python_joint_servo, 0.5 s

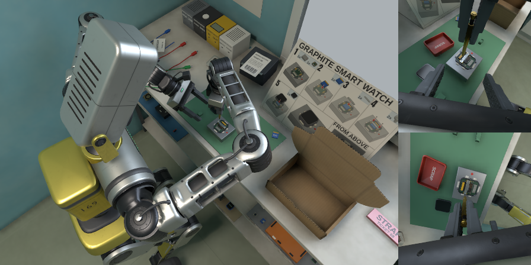R joints 102 5 -98 82 -77 85 -51, 433 45 129, 0 0 -100, -80 -60 0, 8. L joints 94 67 -111 138 -132 31 -142, 385 96 104, 47 -63 -62, -80 -59 0, 70. Torso joints 302. Base. Camera 90 -458 1017, 22 45 -86, 85 -52 -5
right.servo_j([1.788, 0.086, -1.709, 1.426, -1.336, 1.488, -0.898])
right.gripper.move(0.008)
left.servo_j([1.647, 1.166, -1.936, 2.414, -2.302, 0.537, -2.472])
left.gripper.move(0.070)
torso.move(0.302)
base.move(0.000, 0.000, 0.000)

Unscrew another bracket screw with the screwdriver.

right.servo_j([1.840, 0.089, -1.769, 1.454, -1.279, 1.434, 0.184])
right.gripper.move(0.000)
left.servo_j([1.648, 1.167, -1.935, 2.415, -2.302, 0.538, -2.472])
